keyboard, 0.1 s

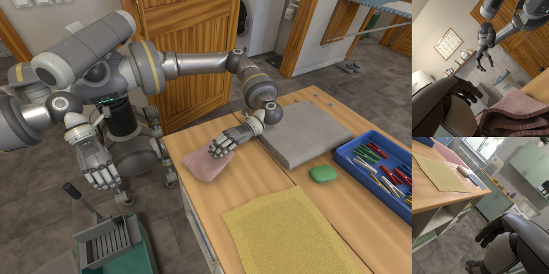R -238 452 270, 13 98 -16, 60 -20 -77, 30, tips 13 18 104, 17 61 106, 3 60 105, -11 61 103, -23 63 92. L 43 501 392, -51 80 -33, 67 61 42, 62, tips 12 -2 105, 18 -77 105, 3 -77 105, -11 -77 102, -23 -78 91. Camera 563, 0 74 67, 100 0 0

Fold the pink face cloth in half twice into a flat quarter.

R> x1 L> d1 f1 w1 x7 thumb 0 -2 0 index 0 3 0 middle 0 2 0 ring 0 3 0 little 0 2 1
